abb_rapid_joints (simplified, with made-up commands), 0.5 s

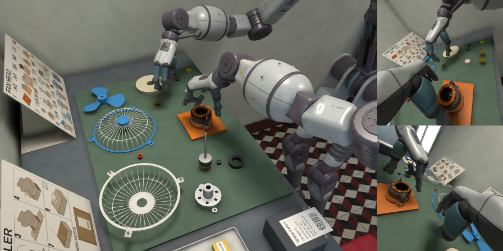R joints 18 33 0 106 63 -69 -34, 626 -298 104, 15 15 -98, 71 67 21, 40, tips 21 28 153, 33 88 155, 9 88 155. L joints 76 31 -92 112 39 -53 44, 558 -113 104, 2 -4 -100, -65 76 -4, 76, tips 21 7 153, 21 -124 154, 8 -54 93. Torso joints 549. Base. Camera 943 701 844, -28 -68 -68, -92 40 -2
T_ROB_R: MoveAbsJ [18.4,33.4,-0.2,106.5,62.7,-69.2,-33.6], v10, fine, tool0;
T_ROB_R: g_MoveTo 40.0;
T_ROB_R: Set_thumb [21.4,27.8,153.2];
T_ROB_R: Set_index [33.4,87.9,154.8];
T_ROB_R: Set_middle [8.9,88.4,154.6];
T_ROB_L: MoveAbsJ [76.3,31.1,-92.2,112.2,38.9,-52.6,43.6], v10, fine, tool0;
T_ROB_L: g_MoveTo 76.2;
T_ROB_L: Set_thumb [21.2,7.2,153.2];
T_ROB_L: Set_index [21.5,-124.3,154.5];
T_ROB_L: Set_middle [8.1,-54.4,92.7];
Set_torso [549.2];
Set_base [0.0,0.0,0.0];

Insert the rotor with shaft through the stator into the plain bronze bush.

T_ROB_R: MoveAbsJ [18.4,33.4,-0.2,106.5,62.6,-69.2,-33.6], v10, fine, tool0;
T_ROB_R: g_MoveTo 40.3;
T_ROB_R: Set_thumb [21.7,27.4,153.3];
T_ROB_R: Set_index [33.4,88.2,154.8];
T_ROB_R: Set_middle [8.9,87.9,154.3];
T_ROB_L: MoveAbsJ [84.1,37.5,-95.6,111.4,56.3,-42.9,24.0], v150, fine, tool0;
T_ROB_L: g_MoveTo 48.5;
T_ROB_L: Set_thumb [21.3,-14.3,150.2];
T_ROB_L: Set_index [21.3,-108.9,154.7];
T_ROB_L: Set_middle [8.1,-54.4,92.6];
Set_base [0.0,0.1,0.0];
